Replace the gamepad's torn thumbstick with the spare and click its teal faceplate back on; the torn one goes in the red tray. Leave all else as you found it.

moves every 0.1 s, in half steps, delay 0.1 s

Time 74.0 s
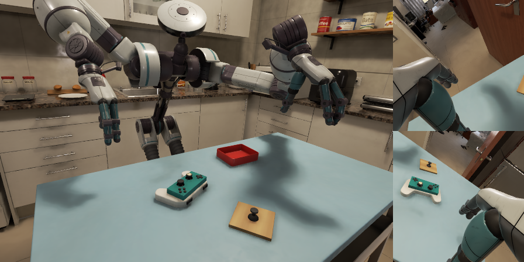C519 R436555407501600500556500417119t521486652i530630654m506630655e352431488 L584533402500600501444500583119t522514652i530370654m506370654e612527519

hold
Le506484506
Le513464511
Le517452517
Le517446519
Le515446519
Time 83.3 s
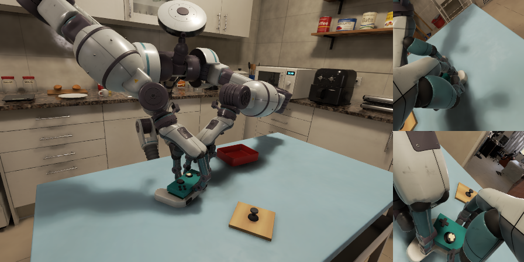C519 R500583388500600499584499446051t521519653i529590654m505591655e389464429 L517586415512599498576492564000t544404617i539355646m507450580e605543515

R499494492 L500546500i501514506
R500494494
R500492494 Li501516506
R500488494 L498540498i501514506
R500484494 L496530496i501515506
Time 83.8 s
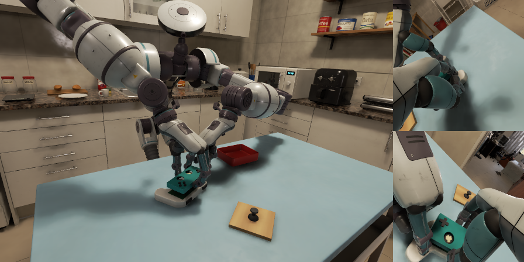C519 R500579388500600500584499446051t521519653i529590654m505591655e389461431 L518587415510599497576495564000t544404617i540356646m507450580e605545516

R500482496 L491516493i501516506
R500482496 L487502491i501517506
R500480494 L487490491i500518506
R493480486 L492476495i500516505
R486482479 L496464498
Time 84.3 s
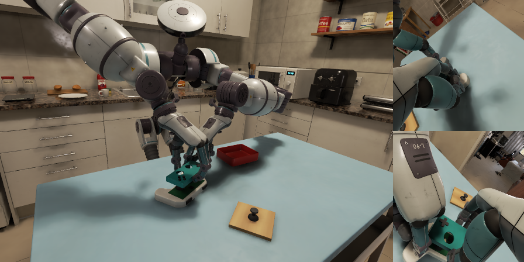C519 R499574387500600500584499446051t521519653i529590654m505591655e388458433 L515583413515599501576488564000t544404617i541370652m507450580e603541512

R475488464 L498458500i500497499
R466492452 L498460500i500489497e497468488
R466496452 L500470498i500488496e500474494
R475498462 L500480498e500484496
R486500479 L500490500
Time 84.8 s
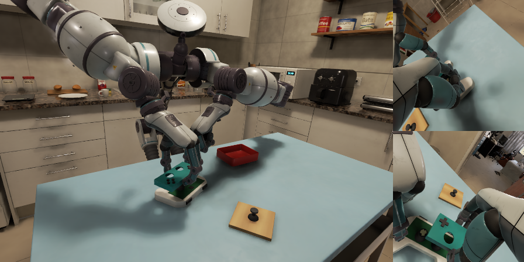C519 R493572377501600500584500446051t521519653i529590654m505591655e382461434 L515574413519598503576483563000t544404617i540366650m507450580e601534508

hold
hold
hold
hold
R500500498 Lt500508509i498500501m500501505
